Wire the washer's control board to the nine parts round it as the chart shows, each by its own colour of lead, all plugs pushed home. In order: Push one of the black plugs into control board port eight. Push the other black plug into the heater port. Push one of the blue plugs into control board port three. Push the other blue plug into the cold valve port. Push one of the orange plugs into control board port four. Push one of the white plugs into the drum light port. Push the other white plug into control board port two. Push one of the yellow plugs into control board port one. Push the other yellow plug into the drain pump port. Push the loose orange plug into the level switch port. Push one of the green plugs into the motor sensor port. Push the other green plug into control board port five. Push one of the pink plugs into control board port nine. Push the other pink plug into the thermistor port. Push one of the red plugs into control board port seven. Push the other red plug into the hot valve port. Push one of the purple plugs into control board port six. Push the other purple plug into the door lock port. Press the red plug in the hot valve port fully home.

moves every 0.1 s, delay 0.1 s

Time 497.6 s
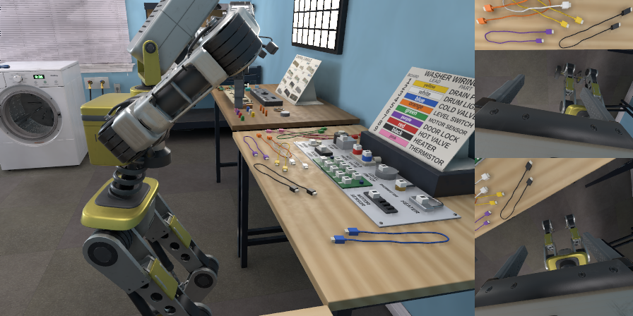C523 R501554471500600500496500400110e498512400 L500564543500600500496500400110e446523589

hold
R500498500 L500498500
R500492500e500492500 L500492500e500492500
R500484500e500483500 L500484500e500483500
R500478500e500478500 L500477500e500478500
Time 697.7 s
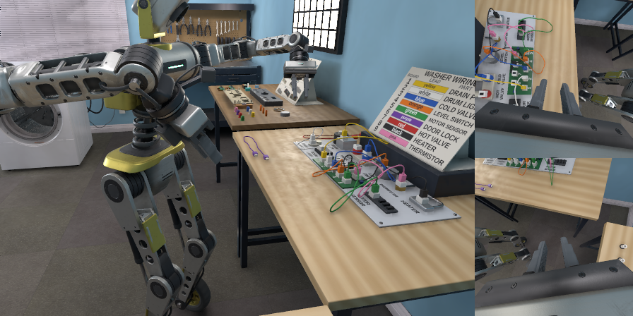C523 R487564398546581536562500422028e392530388 L555565539500582442400500500028e505532620

B502500511
B501500518
B500500525
B499500533
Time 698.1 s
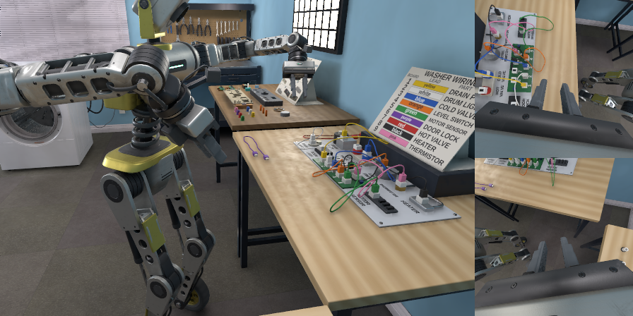C523 R491565400545581538564500423028e395530387 L555565543502582443400500497028e502532623

B499500541
R501500501 L499500501 B499500547
L499500501 B500500553
B500500559
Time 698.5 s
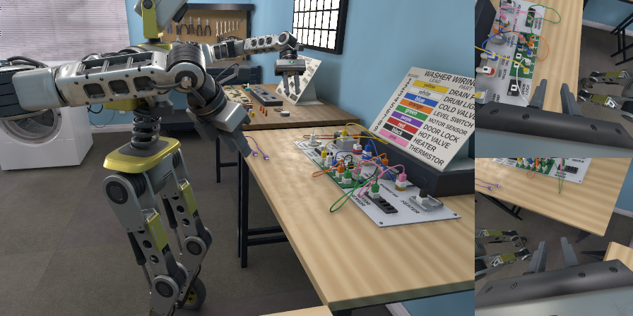C523 R504565408540581543573500432028e411530384 L551565558509582443401500485028e488532631

B500500564
B500500568
L500500501 B500500573
B500500576
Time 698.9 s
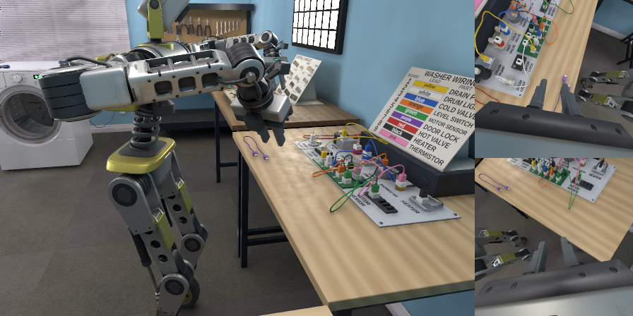C523 R523565425531581549585500447028e437530383 L540565581520582446406500466028e464532640

B500500579
B500500580
B500500582
B500500582
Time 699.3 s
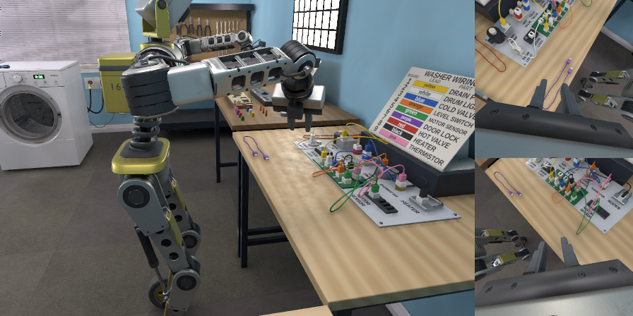C523 R542565451518581555595500469028e468530389 L520565606532582452417500444028e433532645

B500500582
B500500581
B500500579
B500500576
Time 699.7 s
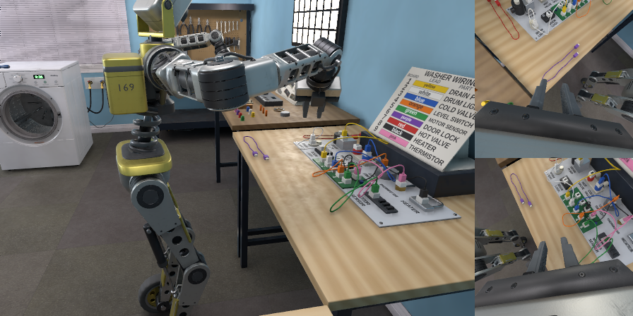C523 R554565481504581558600500494028e498530403 L494565627543582462433500425028e400532642

B500500573
B500500569
B500500564
B500500559
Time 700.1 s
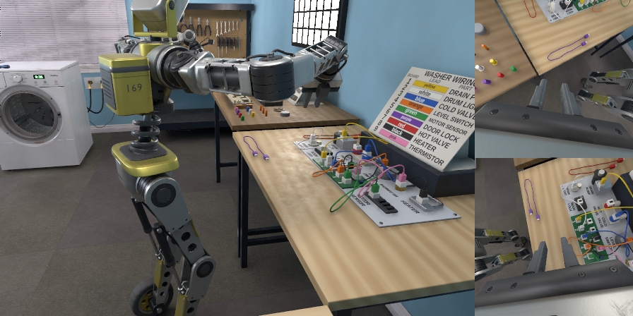C523 R558565511490581557599500516028e521530422 L467565639551582472452500412028e371532633

B500500554
B500500547
B500500540
L501500499 B500500534
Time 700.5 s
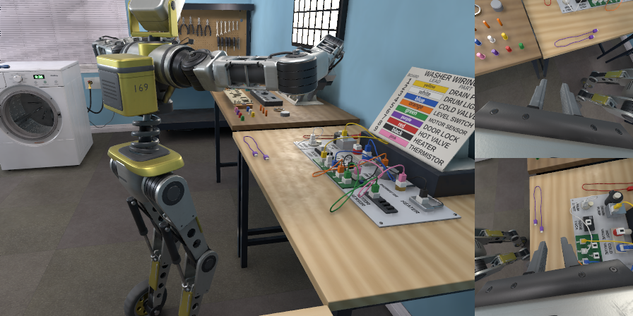C523 R557565533481581555595500533028e535530439 L446565644554582481467500406028e352532622

R500500499 B500500527
B500500519
L501500500 B500500510
R501500499 B502500502
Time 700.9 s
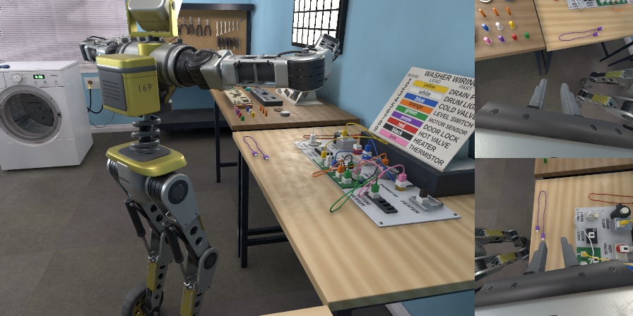C523 R555565543476581553591500540028e541530448 L435565644556582486475500403028e344532615

B510500491
B523500477
B537499463
R502501501 L503501502 B549498453
